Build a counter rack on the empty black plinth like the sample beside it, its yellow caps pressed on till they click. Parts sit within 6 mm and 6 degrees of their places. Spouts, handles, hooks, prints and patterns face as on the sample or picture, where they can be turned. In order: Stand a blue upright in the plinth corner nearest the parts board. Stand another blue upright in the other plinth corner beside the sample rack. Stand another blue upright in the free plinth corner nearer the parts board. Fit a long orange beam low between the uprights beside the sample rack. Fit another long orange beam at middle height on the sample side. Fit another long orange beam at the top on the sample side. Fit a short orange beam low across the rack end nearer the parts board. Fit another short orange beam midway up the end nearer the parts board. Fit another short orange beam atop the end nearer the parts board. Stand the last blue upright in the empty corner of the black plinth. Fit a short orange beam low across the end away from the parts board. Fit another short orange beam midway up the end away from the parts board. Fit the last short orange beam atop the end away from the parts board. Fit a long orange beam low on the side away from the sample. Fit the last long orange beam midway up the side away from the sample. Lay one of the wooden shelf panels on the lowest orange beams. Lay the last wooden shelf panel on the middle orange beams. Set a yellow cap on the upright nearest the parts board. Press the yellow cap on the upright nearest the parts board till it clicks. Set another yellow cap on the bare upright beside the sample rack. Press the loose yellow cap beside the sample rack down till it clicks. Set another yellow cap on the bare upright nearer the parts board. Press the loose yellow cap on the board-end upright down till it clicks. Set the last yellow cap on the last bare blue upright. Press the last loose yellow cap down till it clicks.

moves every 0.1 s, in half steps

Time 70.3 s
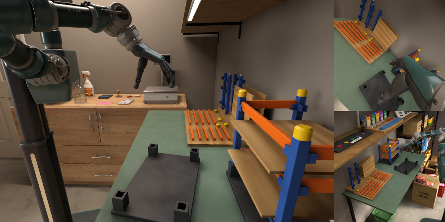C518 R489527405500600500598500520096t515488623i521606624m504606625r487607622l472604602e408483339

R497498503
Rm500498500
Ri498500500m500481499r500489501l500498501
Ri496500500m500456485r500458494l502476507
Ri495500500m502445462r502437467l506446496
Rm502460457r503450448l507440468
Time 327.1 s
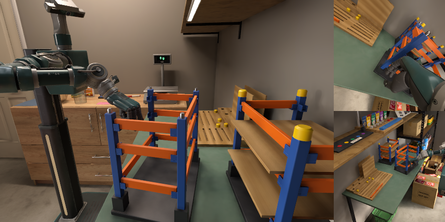C518 R467568410505600497597494478013t515533624i523561626m506561626r490540566l479539559e370515370

R533514611500496500500
R544514605499496502500e613548519
R551514597499496502500e613544529
R548510584500496500500
R539510568
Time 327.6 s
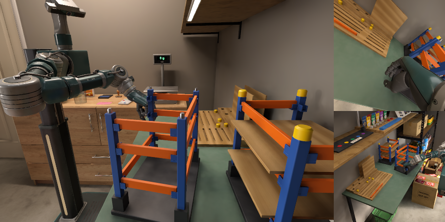C518 R478572433504600497598495481013t515533624i523561626m506561626r490540566l479539559e398528375

R529506549500498500500
R520504535
R522504535500498500500
R533506550500496500500
R547506570
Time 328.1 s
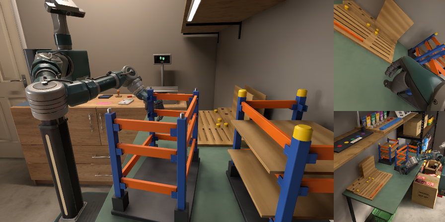C518 R487574446504600497598496483013t515533624i523561626m506561626r490540566l479539559e411533383

R557508587502496501500
R563510595502496501500
R565510596500496500500e581514578
R565508596500494500500e574508580
R565508596500494500500e567506585
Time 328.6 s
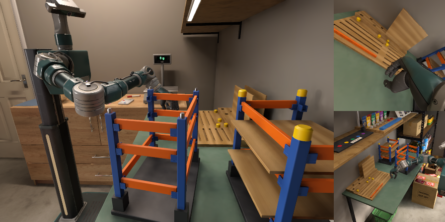C518 R504576470502600498599498487013t515533624i523561626m506561626r490540566l479539559e433538402

R563510595500496500500e562506591
R562510593500496500500e553504588
R559512591500496500500e548502592
R559514588502496501500
R557516587502496501500
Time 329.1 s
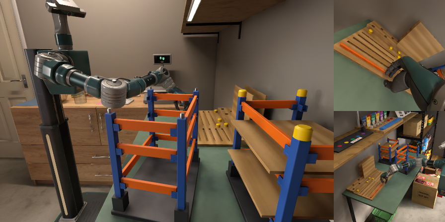C518 R520580493500600498600499491013t515533624i523561626m506561626r490540566l479539559e446538426

R555520583501496498500
R549524575501496498500
R541528562
R530528545500498500500
R516526524
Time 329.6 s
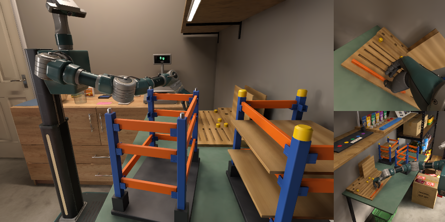C518 R532587509500600498600500494013t515533624i523561626m506561626r490540566l479539559e451539448

R505518510
R500508503
hold
hold
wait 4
R497506500
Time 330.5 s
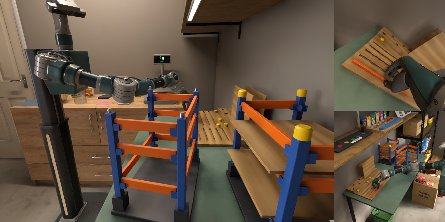C518 R532588510500600498600500494013t515533624i523561626m506561626r490540566l479539559e451540450

R497512500500500497500
R497522500
R499524502e497506503
R497522503
R497514503
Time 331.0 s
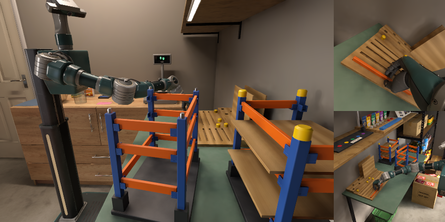C518 R532594510501600498600499494013t515533624i523561626m506561626r490540566l479539559e450542450

R497508500
R497502500
hold
Rt500502500i500496499m500496499
Rt500504500i500494499m500494499
Ri500494500
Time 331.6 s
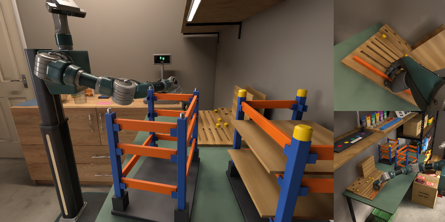C518 R532594509501600498600499494008t515534624i523557625m506558625r490540566l479539559e450542450

Rt500504500i500496500m500495500
Rt500501500i500500499m501500500
Rt500508497i499497498m500497498r500500499l500500499
Rt501515494i499494497m499494496r500500497l500500498
Rt502519493i498491497m499491496l501500497
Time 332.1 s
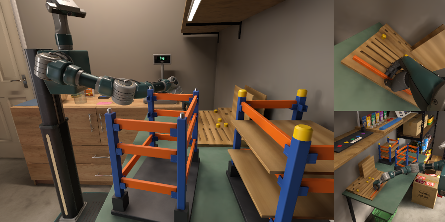C518 R532594509501600498600499494004t515537624i524556625m506556625r490540565l479539558e450542450

Rm499491496r500500497
Ri498491497r500500497l501501497
hold
Rr500500497l500500498
Rr500501497l500500498
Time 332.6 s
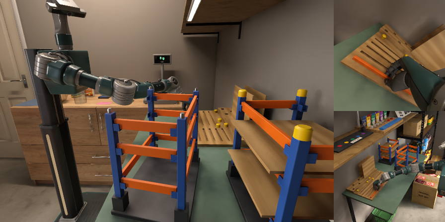C518 R532594509501600498600499494003t515537624i523555625m506555625r490540560l479540554e450542450

R499496502
R499488502
R497474500r500501498l500501499
R494456498
R488442490
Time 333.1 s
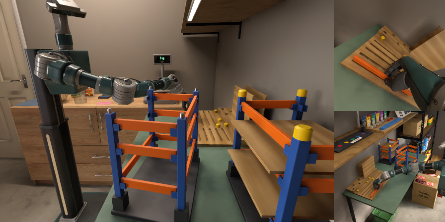C518 R532590509501600498600499494003t515537624i523555625m506555625r490541557l478540552e451541449

R474440469r500501499l500501499
R458448448502502501500
R446458432e485490413
R439462423500502503500e479488408
R435466417500504503500e472492407
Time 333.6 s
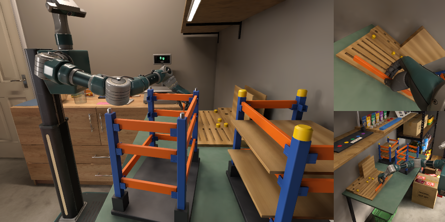C518 R522577496501600499600499492003t515537624i523555625m506555625r490542556l478541551e448537430

R432468414500504503500e465492406
R430470413499504504500
R430472413499504504500
R431472411
R431474411500504503500
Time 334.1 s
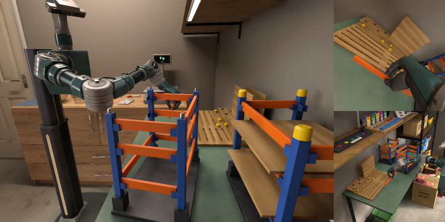C518 R504570473499600499599501489003t515537624i523555625m506555625r490542556l478541551e437535406

R431472411499506504500
R433474410500506506500e429478420
R433474410500504506500e421474421
R434474408499504504500e415472427
R434472408499506504500
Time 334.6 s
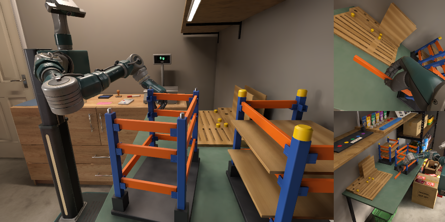C518 R487563449496600500599504485003t515537624i523555625m506555625r490542556l478541551e418530386

R437472408500506506500
R437474408500506506500
R440474408500506506500
R444472406500506506500
R449470403500504506500
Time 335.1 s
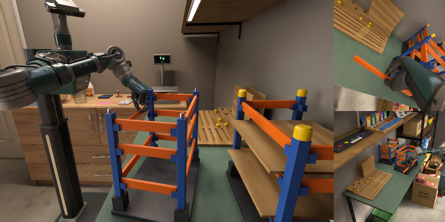C518 R471556424492600501598508479003t515537624i523555625m506555625r490542556l478541551e392522373

R462468398502504507500
R476468394502504507500
R487470393501504508500t501517493r499501499
R495470393499504507500
R505470393500504506500
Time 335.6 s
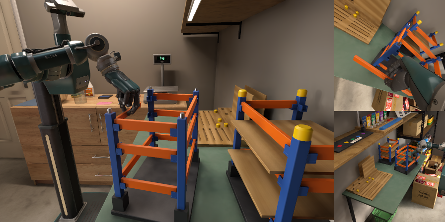C518 R465548397486599503596514476003t515537624i523555625m506555625r490543556l478541551e373515370

R513474400502504504500
R521482415502504504500
R525490434500502503500
R526496461
R520500483
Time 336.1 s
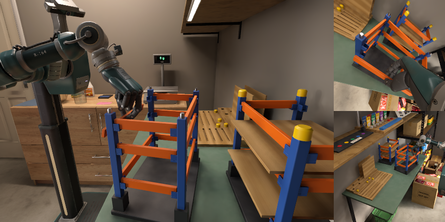C518 R470545376483598505595518475003t515537623i523555625m506555625r489543556l478541551e376515370

R511500496
hold
hold
hold
hold
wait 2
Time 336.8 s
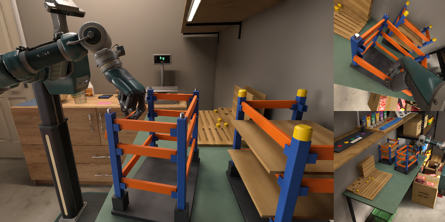C518 R472545376483598505595518474003t515537623i523555625m506555625r489543556l478541551e378516370

R500500503500500497500t501516494i498490496m500491495
R506500500500498494500
R514504496499498492500
R520506496
R517510499500498497500
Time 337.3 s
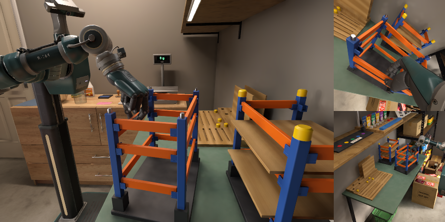C518 R475546374487599504596513475003t515537624i523555625m507555625r489543556l478541551e378516370

R510510501
R508506499
R510504498500502497500
R504508501496502489500
R495508503494500479500
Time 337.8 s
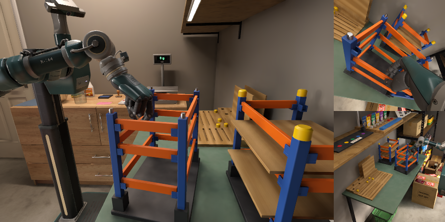C518 R478549374492600503597508475003t515537624i523555625m507555624r489543556l478541551e379517370

R485508505494500476500
R488508505494500479500
R493506505496500486500
hold
hold
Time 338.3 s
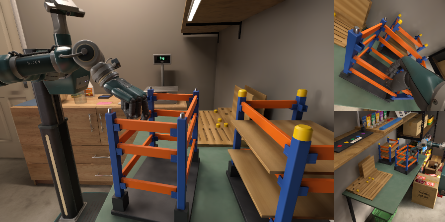C518 R476550374505600499597495475003t515537624i523555625m507555624r489543556l478541551e369513370

R497498503
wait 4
Rt501509497i499496498m499496498
Rt500501500i500499500m500499500
Rt500499500i500501500m500501500
Rt500499500i500501500m500501500
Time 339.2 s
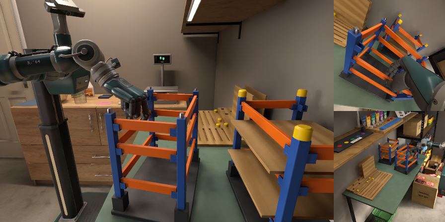C518 R476550374505600499597495475006t515535624i523556625m506556625r489543556l478541551e369513370

Rt500498500i500502500m500502500
Ri500502500
hold
Ri500502500m500503500r500499504l500499503
Ri500502500
Rr500498507l501498506
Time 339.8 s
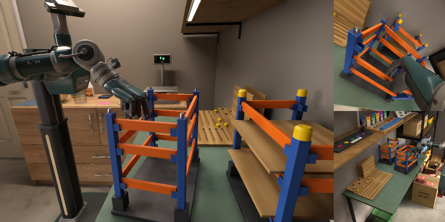C518 R476550374505600499597495475011t515533624i523559625m506560625r490542559l478541553e369513370

Ri500501500r500500504
Rm500501500r500501503l500500503
Rr500500502l500500502
R497494503
R497484503
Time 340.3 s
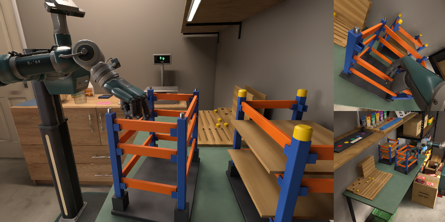C518 R476550374505600499597495475012t515533624i523560625m506561625r490541564l478539558e369513370

R495472503r500499501l501500501
R488462505
R472462510r500499501
R456468514
R454474516r500500501
